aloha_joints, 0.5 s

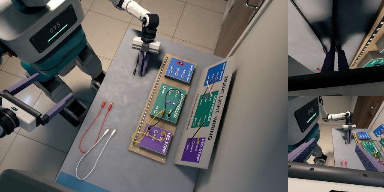R joints 54 64 -16 114 -39 90 -37, 315 -169 357, -15 86 -49, 99 16 -4, 128. L joints 2 37 1 122 -113 89 141, 401 202 17, 25 -55 -80, 91 41 0, 10. Torso joints 343. Camera 732 -214 1071, -21 28 -94, 78 63 2
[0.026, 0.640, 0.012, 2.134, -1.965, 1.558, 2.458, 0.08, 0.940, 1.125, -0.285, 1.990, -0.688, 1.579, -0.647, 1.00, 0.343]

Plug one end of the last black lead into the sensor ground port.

[0.103, 0.678, 0.019, 2.180, -1.934, 1.612, 2.449, 0.00, 0.939, 1.125, -0.284, 1.990, -0.688, 1.579, -0.648, 1.00, 0.343]
